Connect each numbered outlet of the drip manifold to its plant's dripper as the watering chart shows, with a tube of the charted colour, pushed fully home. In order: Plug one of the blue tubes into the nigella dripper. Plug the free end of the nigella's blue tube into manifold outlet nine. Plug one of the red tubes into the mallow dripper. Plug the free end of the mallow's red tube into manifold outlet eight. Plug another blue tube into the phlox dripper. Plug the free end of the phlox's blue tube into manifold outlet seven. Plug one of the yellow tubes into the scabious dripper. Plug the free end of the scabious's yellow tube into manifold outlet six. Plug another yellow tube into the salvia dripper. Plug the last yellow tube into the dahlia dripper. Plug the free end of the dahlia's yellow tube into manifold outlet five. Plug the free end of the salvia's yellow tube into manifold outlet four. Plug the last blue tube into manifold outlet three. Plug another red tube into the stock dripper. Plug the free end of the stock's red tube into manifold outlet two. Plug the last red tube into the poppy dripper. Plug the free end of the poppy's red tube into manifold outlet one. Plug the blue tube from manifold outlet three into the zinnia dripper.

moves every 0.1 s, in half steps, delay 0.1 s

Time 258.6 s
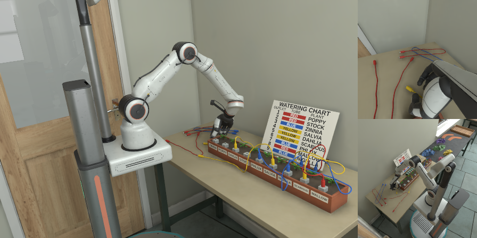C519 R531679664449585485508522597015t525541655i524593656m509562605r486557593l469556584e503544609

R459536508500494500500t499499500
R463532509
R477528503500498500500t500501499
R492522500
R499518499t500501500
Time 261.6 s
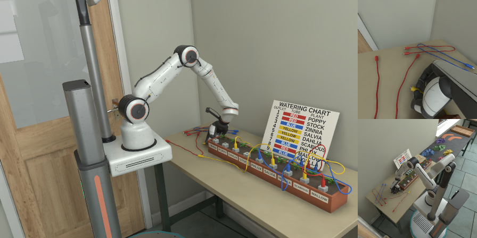C519 R523690666450585483505522597000t524552654i526580656m509563590r486558581l469559573e504548613

R506424494504504490500t502510495i501490495r500502499l500500499
R510398490504508482500i501491495r500502499
R512380484505510474500t502509496i502492496
R515382479507510473500t502511495i502490495
R521384470508512472500t502512494i502488494
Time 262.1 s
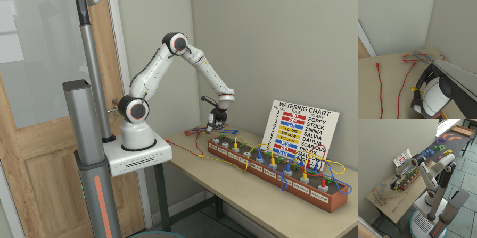C519 R525671665458590488511519598000t524552654i526580656m509565589r486561579l468560572e490529605

R529390461508512469500t502514493i502487493l501500501
R536396451508512466500t502516492i503485491
R543408444507514467500t503518491i504484490
R550418434507516467500
R555426428505516466500i500483490
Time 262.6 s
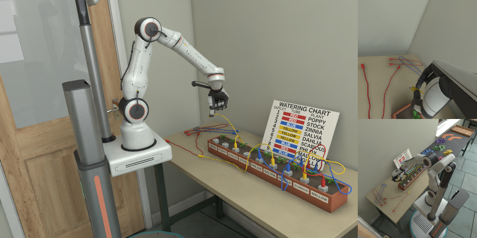C519 R536639654490599500529503596000t525553654i529580657m509565589r486561579l469560572e463512588

R558432425504516465500
R561438425504516465500
R564442423502516466500
R562448421499518466500
R564452423498518468500
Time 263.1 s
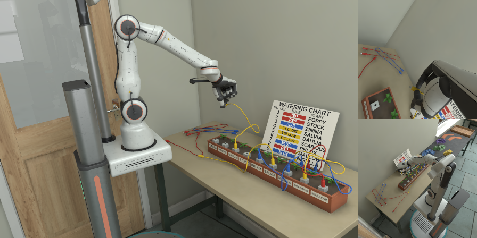C519 R554620634523597504542486590000t524553655i526580657m509565588r486561579l469560572e444508578

R567454420498520468500
R568460418497520469500
R571466418497520469500
R574472418495522470500
R575478414492524473500
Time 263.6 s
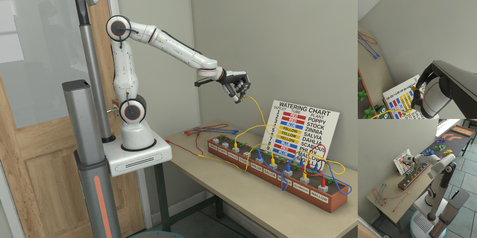C519 R573608612551586497551473581000t524552655i526580657m509565588r486561579l469560572e438508577

R578484414493524476500
R578490414491524478500
R579498415488526480500
R581500417487528482500
R577506424487528485500
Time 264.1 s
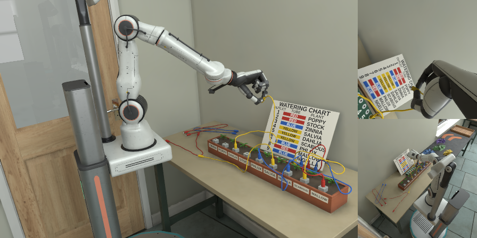C519 R594604587564574479562467571000t524552655i526580657m509565588r486561579l469560572e448508577

R574512429484528488500
R565522441486528492500
R557532452486526495500
R548544468486524497500
R539554480486524500500
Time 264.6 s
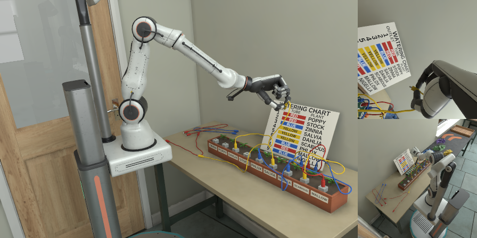C519 R612608569561566455576469557000t524552655i526580657m509565588r486561579l469560572e466512577

R532566492486524503500
R523576505486524506500
R517588517486524506500
R510600527485526507500
R505616532485528513500
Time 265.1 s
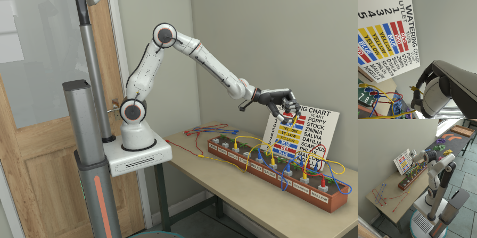C519 R620627566546562437588478542000t524552655i526580657m509565588r486561579l469560572e485521582

R499622533485528516500
R495618531486524514500
R493606527486520512500
R493594521489518509500
R493576516492514509500
